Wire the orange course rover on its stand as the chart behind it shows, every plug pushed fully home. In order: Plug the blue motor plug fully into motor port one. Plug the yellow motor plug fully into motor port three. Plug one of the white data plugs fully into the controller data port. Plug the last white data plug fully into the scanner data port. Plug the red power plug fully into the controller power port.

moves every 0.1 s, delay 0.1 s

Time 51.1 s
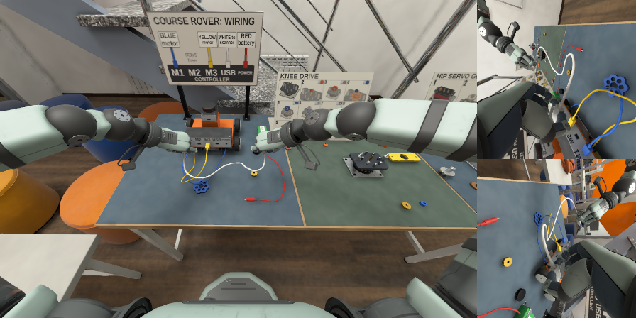C549 R519594341500588548400500499006t515526590i515551592m506538552r491537546e597527275 L457594340500587548400501499006t515474591i516449592m505462552r491464547e395534263 E500549

B507536499
B506529500
B504522500
B502514500
B501507500
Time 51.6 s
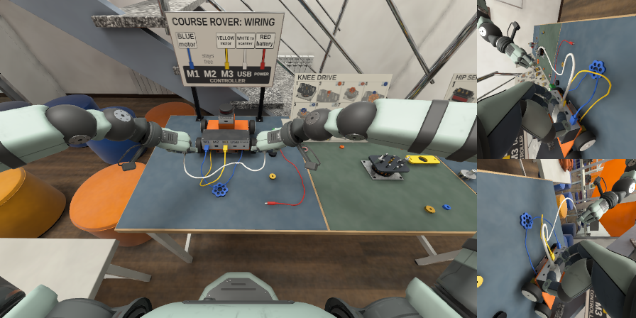C549 R519594341500588548400500499006t515526590i515551592m506538552r491537546e596528275 L457594340500588548400501499006t515474591i516449592m505462552r491464547e394534263 E500549

hold
hold
hold
hold
hold
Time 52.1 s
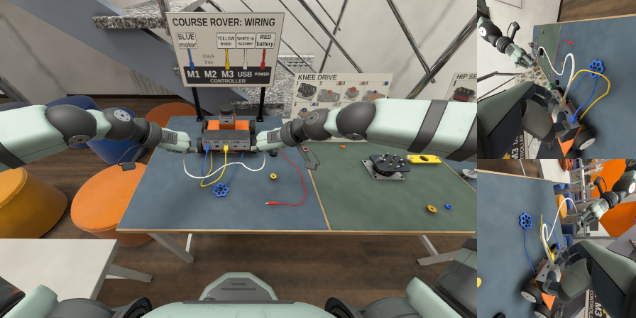C549 R519594341500588548400500499006t515526590i515551592m506538552r491537546e593528276 L457594340500587549400500499006t515474591i516449592m505462552r491464547e391534264 E500549

hold
Rt500508497i502491495r500499501
hold
hold
hold
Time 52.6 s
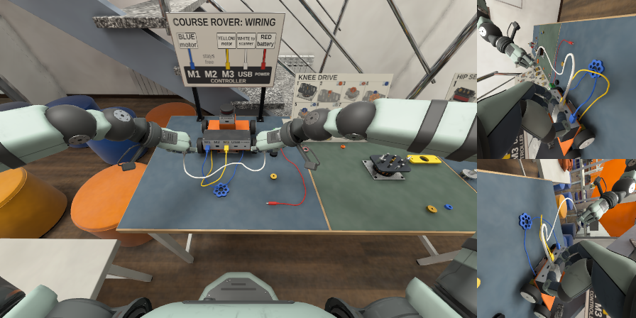C549 R519594341500588548400500499006t515526591i515551592m506538552r491536547e594528276 L457594340500587549400500499006t515474591i516449592m505462552r491464547e392534264 E500549

hold
hold
hold
R494502501499500501500
R485505504498500501500
R474510509497499502500
